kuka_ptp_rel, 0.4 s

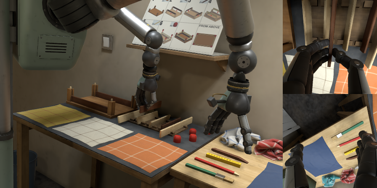R joints -53 132 28 104 -53 16 48, 508 -381 167, 0 0 -100, 0 100 0, 126, tips 0 -75 145, 23 74 147, 0 74 147, -23 74 147. L joints 98 22 -120 98 -72 -4 -81, 535 169 106, 10 20 -98, 42 -90 -14, 2, tips 0 12 144, 23 -9 146, 0 -8 146, -23 -8 146. Torso joints 790. Base. Camera -138 -969 480, 48 85 -24, 88 -47 9

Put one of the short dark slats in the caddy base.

R: PTP_REL {A1 0.00, A2 -0.03, A3 -0.02, A4 -0.03, A5 0.01, A6 0.01, A7 -0.05}
L: PTP_REL {A1 4.13, A2 9.64, A3 -0.13, A4 11.93, A5 -2.25, A6 -1.54, A7 1.35}
L: GRIP(0.0)
